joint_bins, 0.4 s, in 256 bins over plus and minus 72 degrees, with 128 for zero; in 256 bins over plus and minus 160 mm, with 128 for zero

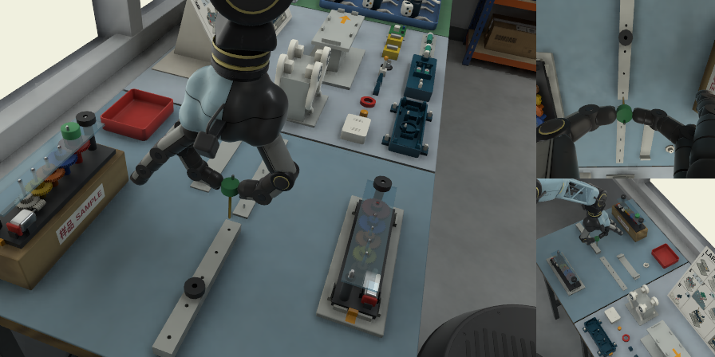R joints -8 36 8 100 -8 42 25, 727 172 94, 4 0 -100, 100 -6 4, 21, tips 0 -25 157, 30 111 168, 0 19 160, -30 111 168. Torso joints 434. Camera 595 589 502, 15 -74 -66, -96 -26 8

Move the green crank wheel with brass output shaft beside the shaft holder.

129 128 129 128 127 129 129 10 128 128 128 128 128 128 128 128 128 128 128 128 115
